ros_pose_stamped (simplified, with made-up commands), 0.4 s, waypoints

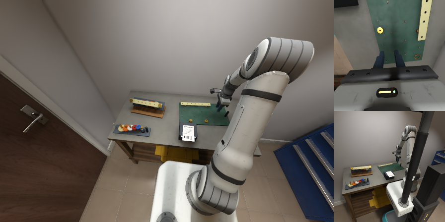R 564 -135 142, 0 1 -100, 100 3 0, 29. Base. Head 8 51. Camera -1 160 746, 63 8 -77, 13 -99 0
pose: {position: {x: 0.5643, y: -0.1347, z: 0.1418}, orientation: {x: -0.697, y: -0.717, z: -0.002, w: 0.004}}
gripper: {position: 0.0290}
base: {forward: 0.0000, left: 0.0000, turn_left: 0.000}
head: {pan: 0.133, tilt: 0.885}

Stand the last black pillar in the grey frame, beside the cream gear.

pose: {position: {x: 0.6032, y: -0.2374, z: 0.1227}, orientation: {x: -0.697, y: -0.717, z: 0.000, w: 0.001}}
base: {forward: 0.0000, left: 0.0001, turn_left: 0.000}
head: {pan: 0.131, tilt: 0.885}
